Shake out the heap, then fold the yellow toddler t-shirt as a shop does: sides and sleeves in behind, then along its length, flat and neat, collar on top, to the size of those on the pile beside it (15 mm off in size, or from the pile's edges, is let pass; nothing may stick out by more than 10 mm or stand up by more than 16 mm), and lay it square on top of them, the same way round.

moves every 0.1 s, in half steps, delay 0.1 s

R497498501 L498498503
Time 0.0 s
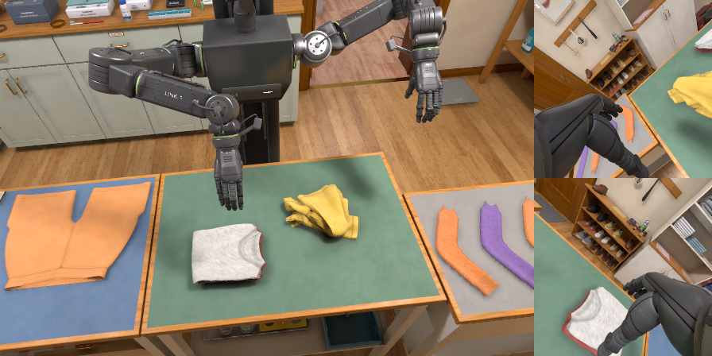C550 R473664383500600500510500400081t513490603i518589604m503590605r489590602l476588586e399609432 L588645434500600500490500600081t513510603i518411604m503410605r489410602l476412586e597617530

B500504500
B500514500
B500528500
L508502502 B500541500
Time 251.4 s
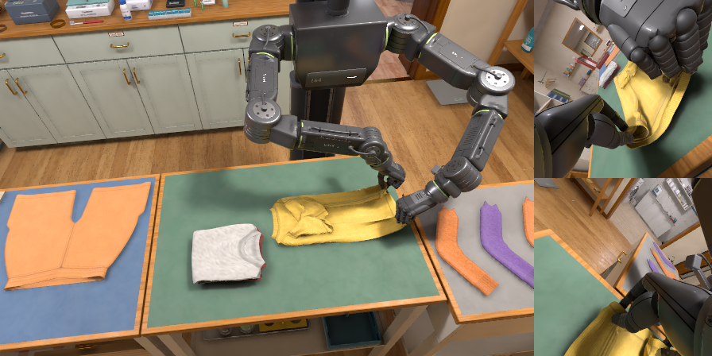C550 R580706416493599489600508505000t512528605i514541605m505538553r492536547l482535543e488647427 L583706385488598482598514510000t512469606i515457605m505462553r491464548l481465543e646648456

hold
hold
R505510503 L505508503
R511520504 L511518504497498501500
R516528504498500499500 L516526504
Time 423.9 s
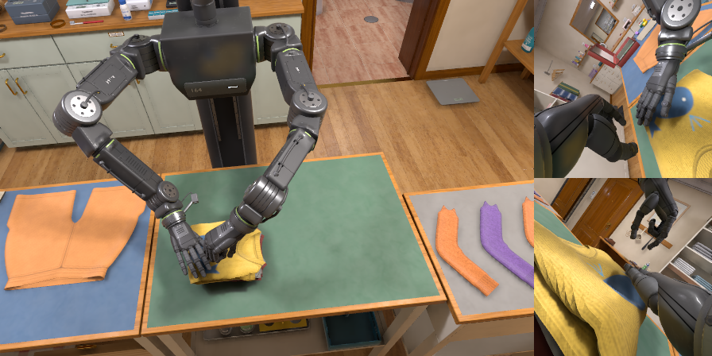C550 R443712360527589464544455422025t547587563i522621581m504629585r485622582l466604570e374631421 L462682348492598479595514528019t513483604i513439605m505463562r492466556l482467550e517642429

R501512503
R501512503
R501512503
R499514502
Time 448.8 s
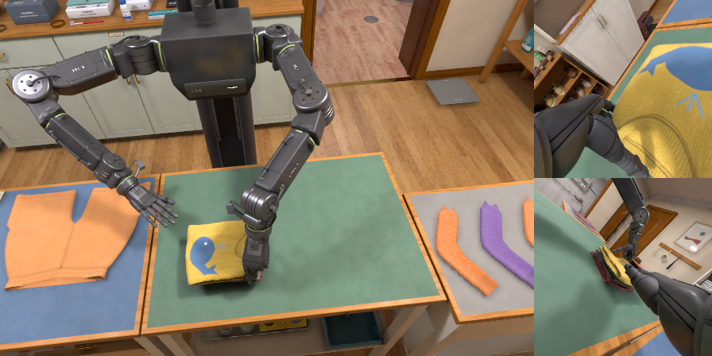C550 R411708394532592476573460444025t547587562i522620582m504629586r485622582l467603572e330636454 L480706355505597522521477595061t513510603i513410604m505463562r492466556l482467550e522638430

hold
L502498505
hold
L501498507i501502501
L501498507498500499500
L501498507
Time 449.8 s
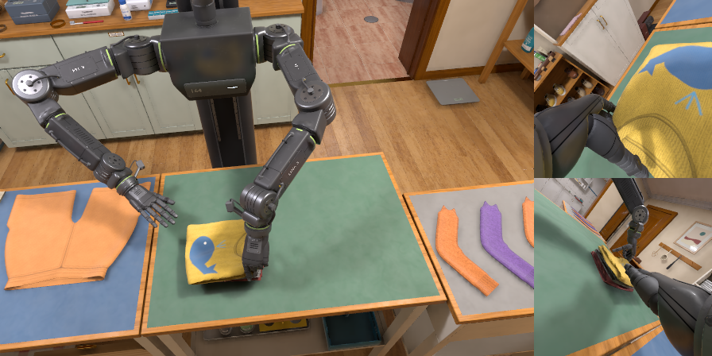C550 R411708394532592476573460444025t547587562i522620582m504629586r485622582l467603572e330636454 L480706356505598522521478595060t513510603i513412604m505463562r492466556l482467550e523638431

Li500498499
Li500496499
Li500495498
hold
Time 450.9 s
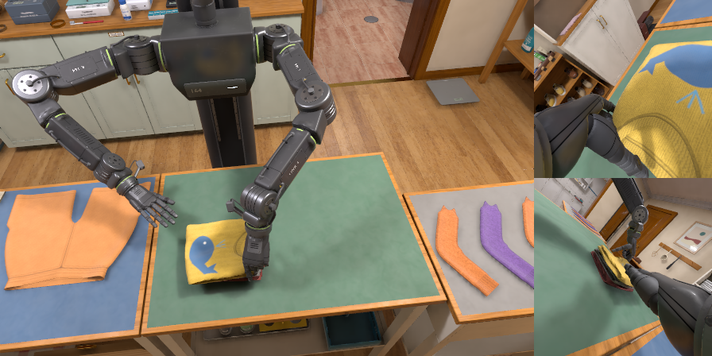C550 R411708394532592476573460444025t547587562i522620582m504629586r485622582l467603572e330636454 L481706356505597522521478595061t513510603i512410604m505463562r492466556l482467550e523638431

Li500501501
L502496488
L504494468
L503478465
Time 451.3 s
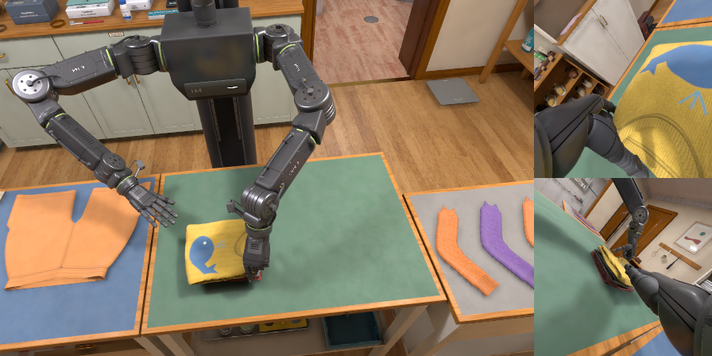C550 R411708394532592476573460444025t547587562i522620582m504629586r485622582l467603572e330636454 L481706355505597522521478595060t513510603i513412604m505463562r492466556l482467550e523638431

L505458475
L504444489499502502500
L505440496497504501500
L503450499495514502500
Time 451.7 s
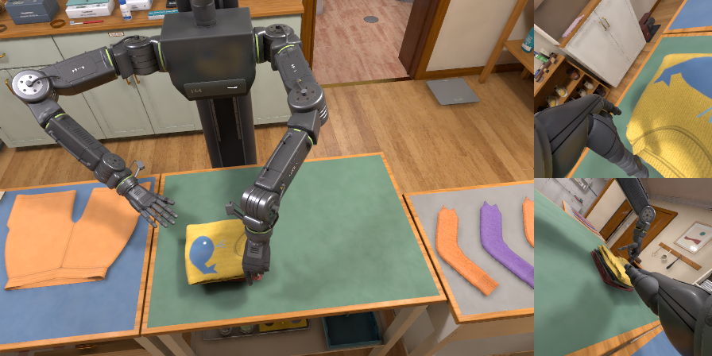C550 R411708393532592476573460444025t547587562i522620582m504629586r485622582l467603572e330636454 L481699350505597522522478595060t513510603i513413605m505463562r492466556l482467550e518638429

L501462503489526503500e519482504
L500472504488534505500
L502476505485538506500
L502478505485538506500
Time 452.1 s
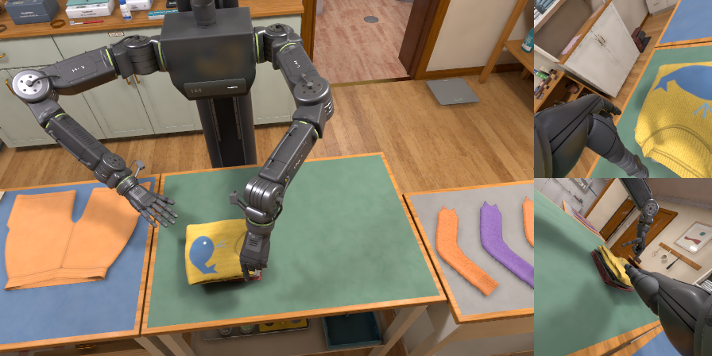C550 R411708394532592476573460444025t547587562i522620582m504629586r485622582l467603572e330636454 L481692350506599515536483592060t513510603i513413605m505463562r492466556l482467550e522634430

L502478505485540506500
L502480505486540504500
L500482504486540504500
L499484506485538506500
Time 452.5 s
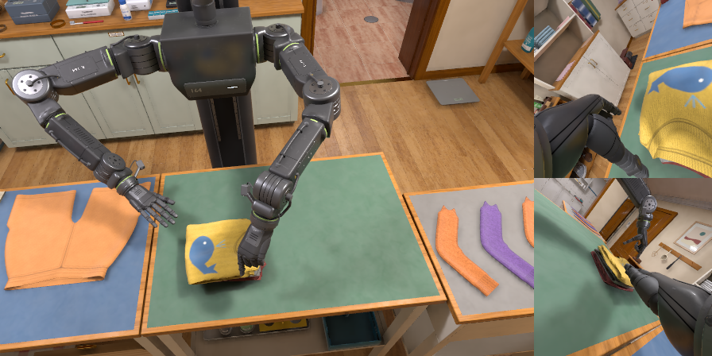C550 R411708394532592476573460444025t547587562i522620582m504629586r485622582l467603572e330636454 L481689350506600505558492581060t513510603i513413605m505463562r492466556l482467550e527635432

L499486506485538506500
L499488506485538506500
L499488506485540506500
L499490506485538506500
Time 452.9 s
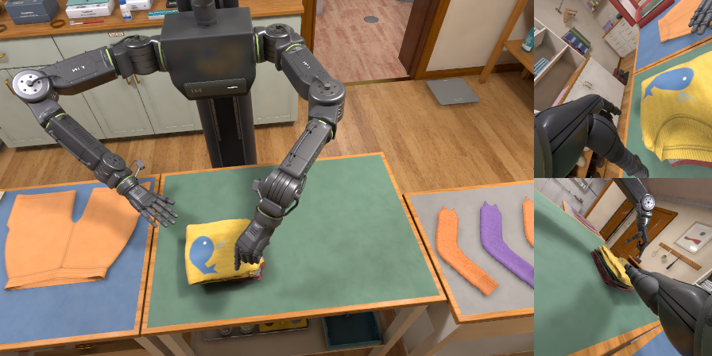C550 R411708394532592476573460444025t547587562i522620582m504629586r485622582l467603572e330636454 L480687350503600495576501566060t513510603i513413605m505463562r492466556l482467550e530638433

L499492506485538506500
L497492505486538504500
L496494507488540505500
L496494507486540504500
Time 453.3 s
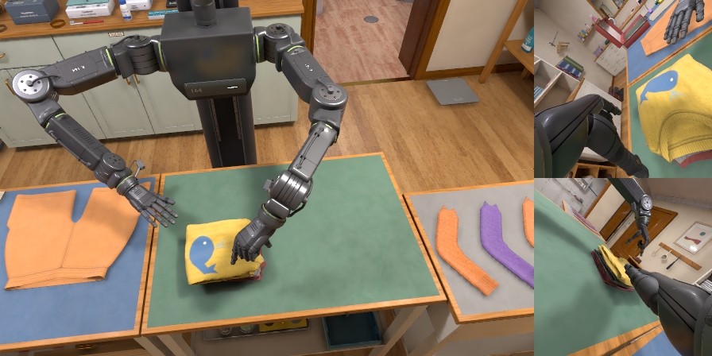C550 R411708394532592476573460444025t547587562i522620582m504629586r485622582l467603572e330636454 L480685351498599487589508546060t513510603i513413605m505463562r492466556l482467550e531641434

L496498507485538506500e487512495
L497498505488528505500
hold
hold
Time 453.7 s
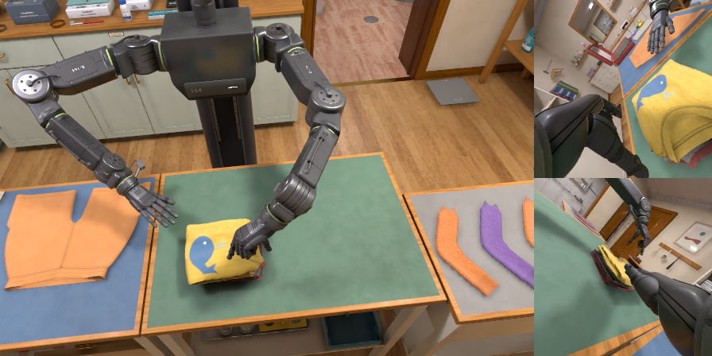C550 R411708394532592476573460444025t547587562i522620582m504629586r485622582l467603572e330636454 L479685351492598480596513525060t513510603i513413605m505463562r492466556l482467550e530643433

hold
hold
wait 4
R504510489498492499500
R503522474498486499500
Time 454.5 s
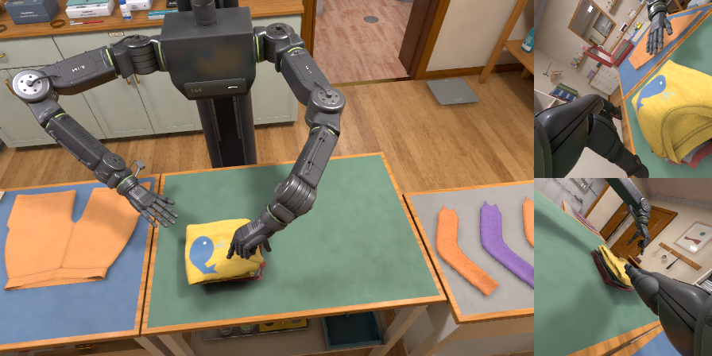C550 R411708393532592476573460445025t547587562i522620582m504629586r485622582l467603572e330636454 L479685351491598480596514525060t513510603i513413605m505463562r492466556l482467550e529644433

R495532463498482499500
R492534461497482498500
R496534461496480495500
R501534462496480495500
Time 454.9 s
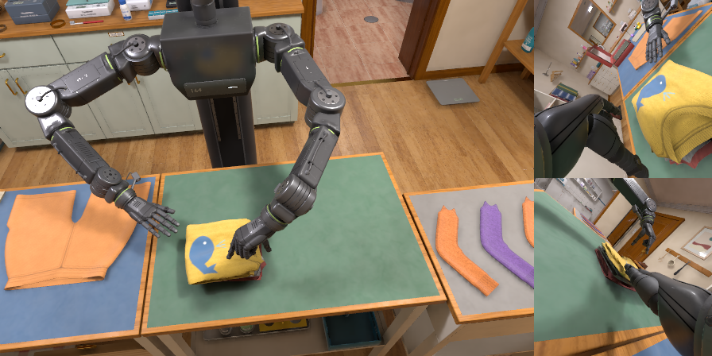C550 R411713387535591479579459453025t547587562i522620582m504629586r485622582l467603572e331651456 L479685351491598480596514525060t513510603i513413605m505463562r492466556l482467550e529644433

R505532462496478495500
R507534463497476496500
R513534464497474496500e550546459
R518532467497476496500e553538454
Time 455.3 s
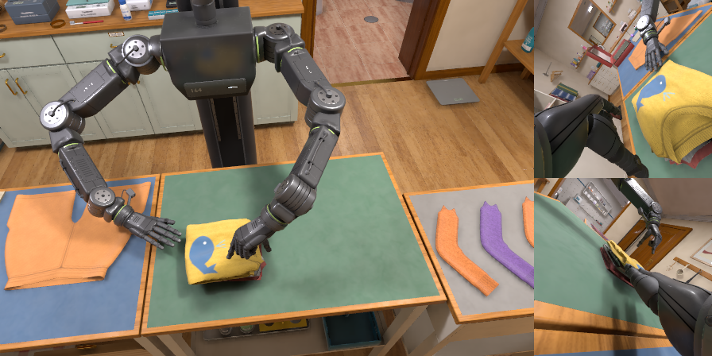C550 R412720380540590483583456466025t547587562i522620582m504629586r485622582l467603572e337662453 L479685351491598480596514525060t513510603i513413605m505463562r492466556l482467550e529644433

R517522477497482496500
R510510490
hold
hold
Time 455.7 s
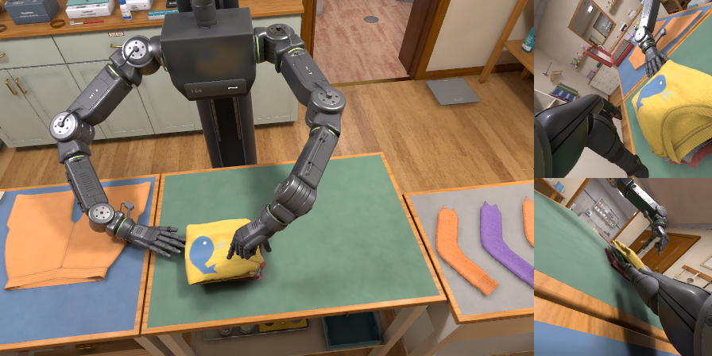C550 R414724376544589487585454475025t547587562i522620582m504629586r485622582l467603572e344668447 L479685351491598480596514525060t513510603i513413605m505463562r492466556l482467550e529644433

hold
hold
R503500502
R507502504501500503500
R510504503e510512499
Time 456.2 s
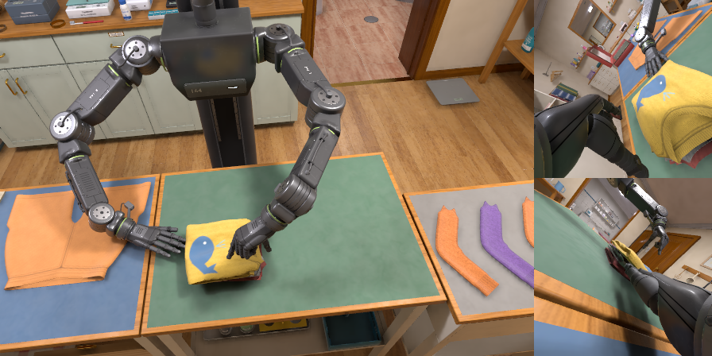C550 R414724376544589487585454475025t547587562i522620582m504629586r485622582l467603572e344668447 L479685351491598480596514525060t513510603i513413605m505463562r492466556l482467550e529644433

R510502503
R510500503
R510498503
R511498501
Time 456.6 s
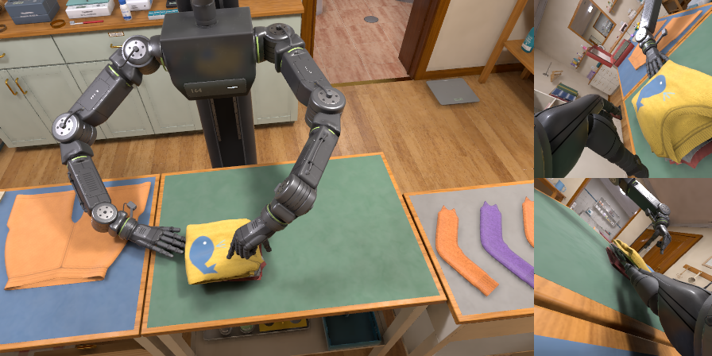C550 R416724377543589487586455475025t547587562i522620582m504629586r485622582l467603572e345669447 L479685351491598480596514525060t513510603i513413605m505463562r492466556l482467550e529644433

R511498501
R512498502
R511498504
R510498503
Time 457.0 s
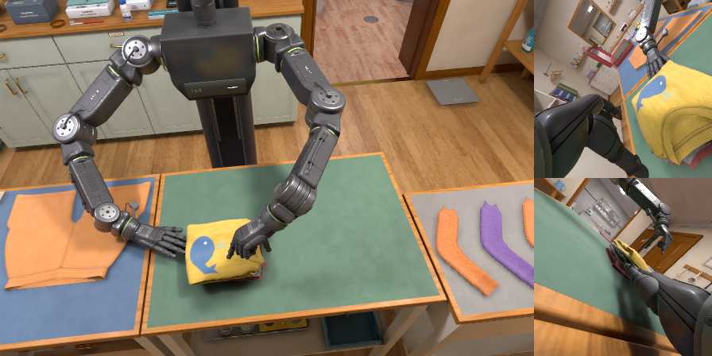C550 R418724377543589487586455475025t547587562i522620582m504629586r485622582l467603572e345669447 L479685351491598480596514525060t513510603i513413605m505463562r492466556l482467550e529644433

hold
hold
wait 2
Rm500500499
R503498502
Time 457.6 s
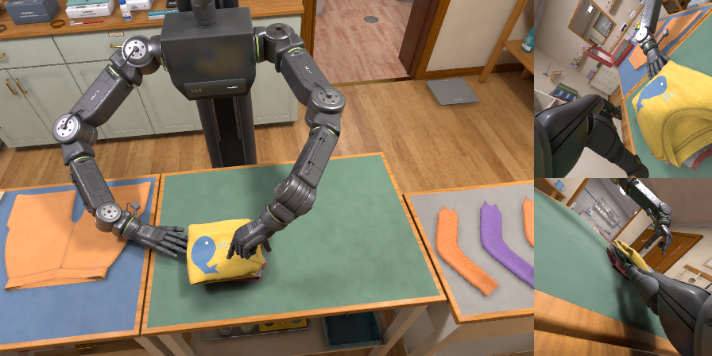C550 R418724377543589487586455475025t547587562i522620582m504629586r485622582l467603572e345669447 L479685351491598480596514525060t513510603i513413605m505463562r492466556l482467550e529644433

R505500503
hold
R505500503
Rm500499501
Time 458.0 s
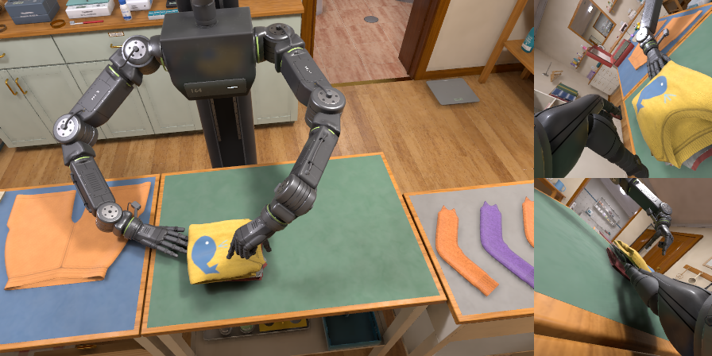C550 R419724377543589487586455475025t547587562i522621581m504629585r485622582l467603572e346669446 L479685351491598480596514525060t513510603i513413605m505463562r492466556l482467550e529644433

R503498502500500500500
hold
hold
R486498501500500500500m500499501
R468498500
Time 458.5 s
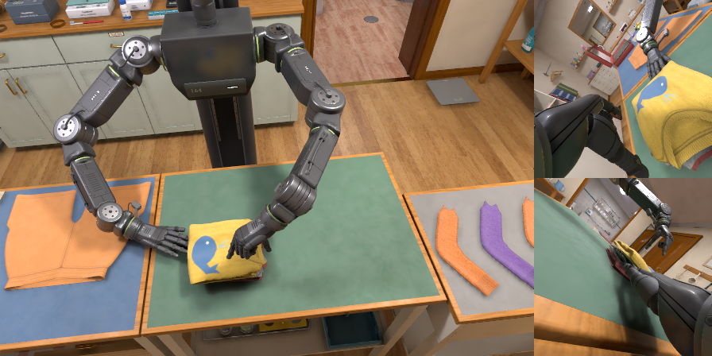C550 R419724377543589487586455475025t547587562i522620581m504629585r485622582l467603572e346670446 L479685351491598480596514525060t513510603i513413605m505463562r492466556l482467550e529644433

R457496499m500501500
R456494501500502500500m500501500
R461484504500504500500
R464472507501506503500
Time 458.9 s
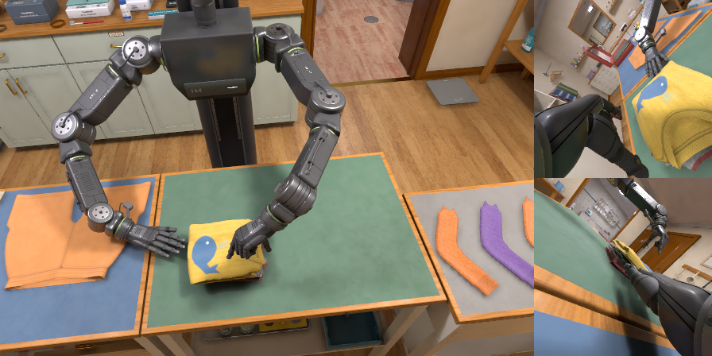C550 R412724377543589487585455474025t547587562i522620581m504629585r485622582l467603572e344669448 L479685351491598480596514525060t513510603i513413605m505463562r492466556l482467550e529644433

R467464509501506503500
R470460509501506503500
R473460508501506503500
R476460505501506503500
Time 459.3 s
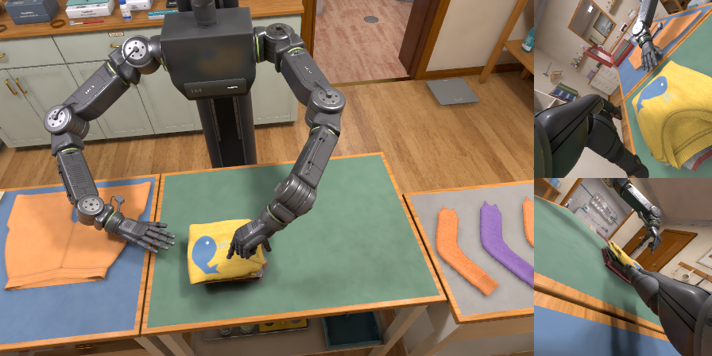C550 R406718378541590486585456471025t547587562i522620581m504629586r485622582l467603572e339665452 L479685351491598480596514525060t513510603i513413605m505463562r492466556l482467550e529644433

R484472505501504503500
hold
hold
hold
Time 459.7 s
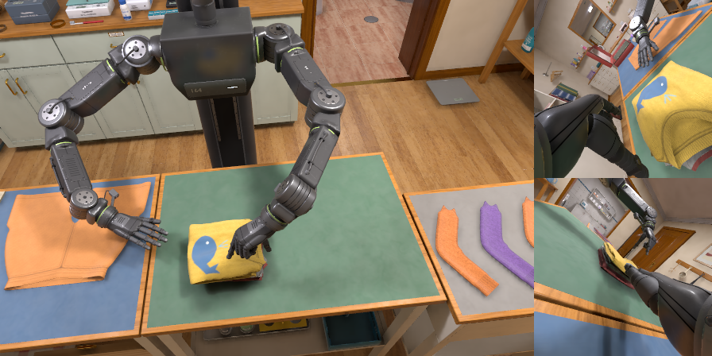C550 R403714378540590485585457468025t547587562i522620581m504629586r485622582l467603572e336662454 L479685351491598480596514525060t513510603i513413605m505463562r492466556l482467550e529644433

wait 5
R499474502502502505500e493476496 L503496520
R495452502502504508500e487458495 L502496538
R491434504505506512500e483448497 L501494551
R489430503505506512500 L502494554
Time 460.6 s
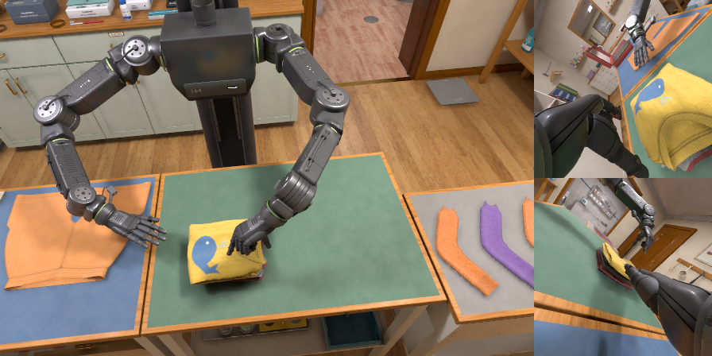C550 R403709378537592485586460467025t547587562i522620581m504629586r485622582l467603572e334658453 L479685354492598480596513525060t513510603i513413605m505463562r492466556l482467550e533644435

R489430503505506512500 L502494554
R490430501505506512500 L500496553
R490432501507506513500 L500494553
R490434501505506512500 L501494548
